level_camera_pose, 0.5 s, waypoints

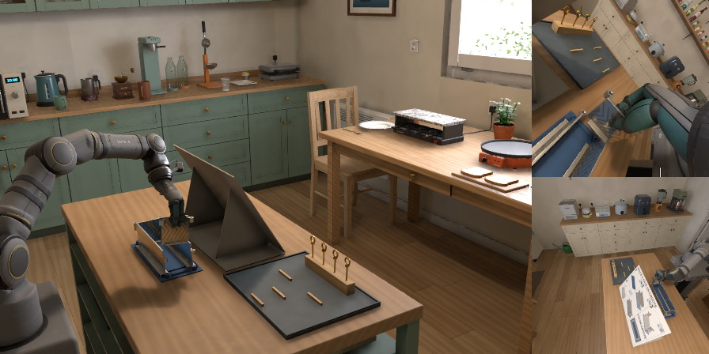R -259 567 1361, -1 100 -6, 55 -5 -83, 0, tips 13 31 105, 18 45 105, 3 42 106. Base. Camera 716, -1 31 95, 100 4 0
R435642590499600494555495417000t500500500i500500500m500500500 B500500500

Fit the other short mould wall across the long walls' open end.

R436645591498600493562496422000t499506498i500497499m501497499
